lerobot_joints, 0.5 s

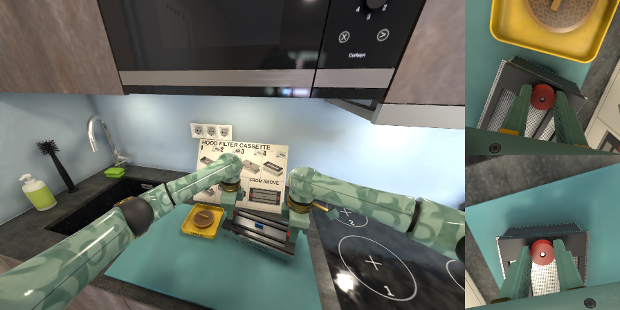R joints 89 20 -93 80 117 -103 4, 518 -87 78, -1 -2 -100, -100 2 1, 27. L joints 72 18 -61 71 107 -126 2, 557 131 77, -1 -1 -100, 100 5 -1, 27. Torso joints 380. Base. Camera 140 22 538, 87 22 -45, 24 -97 0
{"right_j1.pos": 89.1, "right_j2.pos": 19.5, "right_j3.pos": -92.8, "right_j4.pos": 79.8, "right_j5.pos": 117.5, "right_j6.pos": -103.1, "right_j7.pos": 4.1, "right_grip.pos": 24, "left_j1.pos": 71.8, "left_j2.pos": 18.4, "left_j3.pos": -61.4, "left_j4.pos": 71.4, "left_j5.pos": 107.1, "left_j6.pos": -126.0, "left_j7.pos": 1.8, "left_grip.pos": 24, "t1.pos": 380.4, "forward.pos": 0.0, "left.pos": 0.0, "turn_left.pos": 0.0}

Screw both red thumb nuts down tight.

{"right_j1.pos": 94.7, "right_j2.pos": 18.9, "right_j3.pos": -101.6, "right_j4.pos": 80.2, "right_j5.pos": 119.9, "right_j6.pos": -95.2, "right_j7.pos": 60.9, "right_grip.pos": 12, "left_j1.pos": 68.2, "left_j2.pos": 16.4, "left_j3.pos": -54.4, "left_j4.pos": 71.6, "left_j5.pos": 104.9, "left_j6.pos": -132.2, "left_j7.pos": -56.1, "left_grip.pos": 13, "t1.pos": 379.9, "forward.pos": 0.2, "left.pos": -0.2, "turn_left.pos": 0.0}
